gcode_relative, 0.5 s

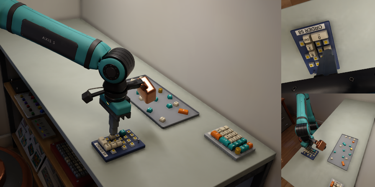R 493 -447 48, 0 0 -100, -8 100 0, 0. Camera 138 -1164 658, 45 73 -51, 87 -48 8

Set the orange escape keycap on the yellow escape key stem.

G91 G1 X75.7 Y77.0 Z14.5 A0.0 B0.2 C-34.2 S26.0
